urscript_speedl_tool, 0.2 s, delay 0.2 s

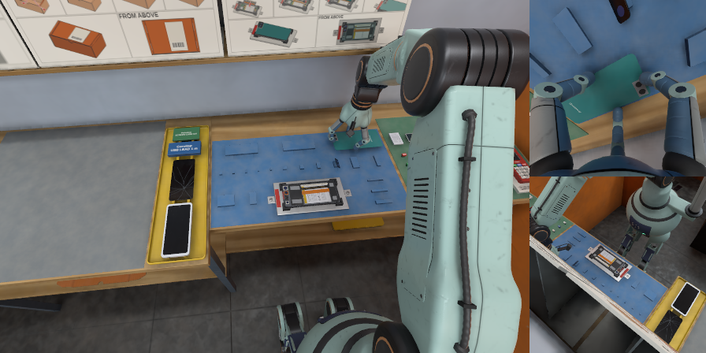R 276 642 555, 0 100 1, -60 -1 80, 71, tips 0 -45 146, 37 21 147, -37 22 146. Base. Camera 1488, 0 85 53, 100 0 0

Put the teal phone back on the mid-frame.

speedl(in_tool([0.064, -0.017, -0.050, 0.00, 0.00, 0.00]), a=5)
rq_move(154)
set_thumb([0.000, 0.000, 0.000])
set_index([0.000, 0.000, 0.000])
set_middle([0.000, 0.000, 0.000])
set_base([0.000, 0.000, 0.00])
